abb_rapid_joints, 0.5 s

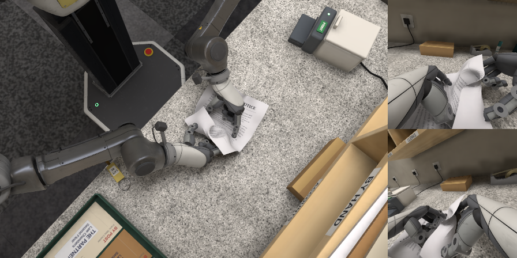R joints 25 49 -64 113 21 -23 92, 527 -61 57, -14 75 -64, 99 15 -4, 54, tips 11 2 134, 16 98 136, 7 47 80, -11 43 71. L joints 29 33 -76 109 -12 -59 125, 528 -14 17, 14 -60 -79, -97 -25 3, 63, tips 10 4 134, 17 -102 137, 7 -47 80, -11 -43 72. Torso joints 850. Camera 623 -233 953, -15 17 -97, 75 66 -1
T_ROB_R: MoveAbsJ [25.3,49.4,-64.4,112.7,20.6,-22.6,92.0], vmax, fine, tool0;
T_ROB_R: g_MoveTo 54.5;
T_ROB_R: Set_thumb [10.6,2.0,133.8];
T_ROB_R: Set_index [16.1,98.4,135.6];
T_ROB_R: Set_middle [7.1,46.8,80.2];
T_ROB_R: Set_ring [-10.6,43.5,71.1];
T_ROB_L: MoveAbsJ [29.1,33.3,-76.0,109.0,-11.7,-58.5,125.2], vmax, fine, tool0;
T_ROB_L: g_MoveTo 62.8;
T_ROB_L: Set_thumb [9.6,4.3,134.1];
T_ROB_L: Set_index [16.6,-102.5,136.6];
T_ROB_L: Set_middle [6.7,-46.9,80.3];
T_ROB_L: Set_ring [-10.8,-43.3,71.5];
Set_torso [850.5];

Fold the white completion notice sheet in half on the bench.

T_ROB_R: MoveAbsJ [25.2,49.3,-64.2,112.6,20.5,-22.6,92.0], vmax, fine, tool0;
T_ROB_R: g_MoveTo 50.7;
T_ROB_R: Set_thumb [11.7,6.1,133.6];
T_ROB_R: Set_index [16.0,98.5,135.5];
T_ROB_R: Set_middle [7.1,46.8,80.3];
T_ROB_L: MoveAbsJ [29.0,33.1,-76.1,108.6,-11.6,-58.4,125.2], vmax, fine, tool0;
T_ROB_L: g_MoveTo 61.6;
T_ROB_L: Set_thumb [10.0,3.7,133.6];
T_ROB_L: Set_index [15.8,-100.2,136.9];
T_ROB_L: Set_middle [6.5,-46.9,80.5];
T_ROB_L: Set_ring [-10.6,-43.2,71.1];
